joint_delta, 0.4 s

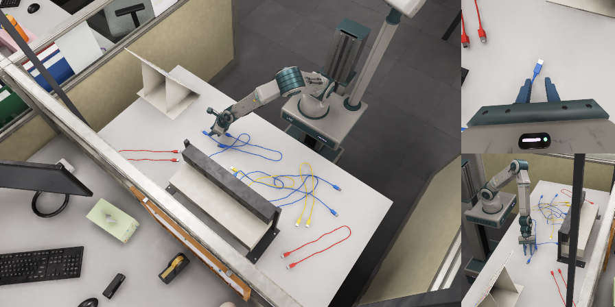R joints 0 42 -39 117 -107 -5 149, 490 -337 38, 23 -48 -85, -91 -40 -2, 28. Torso joints 499. Base. Camera 1088 349 1431, -35 -33 -88, -63 77 -4

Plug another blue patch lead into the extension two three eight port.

R325488322559458418576500 B500500500
